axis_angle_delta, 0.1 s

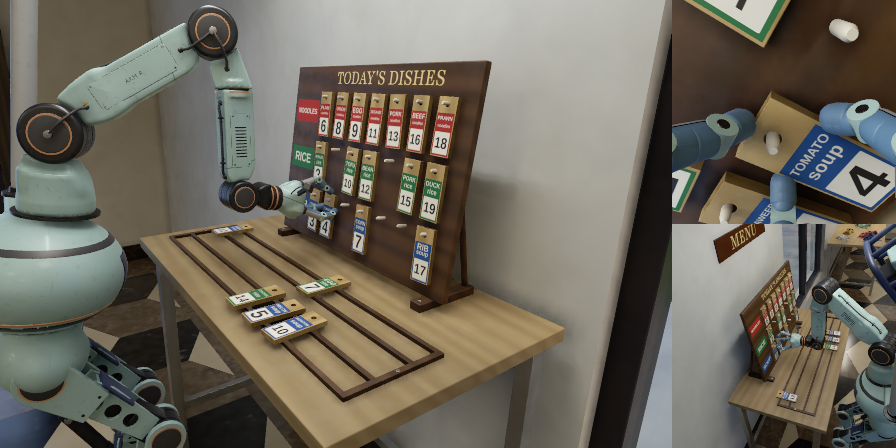R 545 -132 897, 98 -1 -20, -20 0 -98, 47, tips 0 -28 145, 29 16 146, -29 16 146. Base. Camera -118 -1123 1201, 55 78 -29, 82 -57 1

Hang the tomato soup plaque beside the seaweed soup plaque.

position: 0.0 0.0 0.0; gripper: 3.2; thumb: 0.0 0.6 -0.2; index: -1.6 -0.6 -0.6; middle: 1.7 -0.6 -0.5
